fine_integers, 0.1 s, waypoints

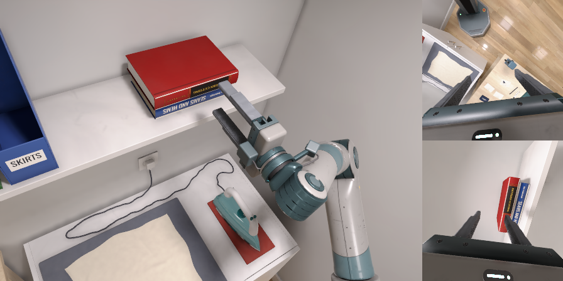R 566 -487 1649, 70 -71 0, 0 0 -100, 71. L 623 238 1480, 0 0 -100, 0 100 0, 128. Camera 540 14 2132, 4 -62 -78, -97 -22 13
56595,-48720,164880,-7257,17631,-17619,7090,62275,23815,147968,5,-31406,-12,12800

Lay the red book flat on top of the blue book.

done
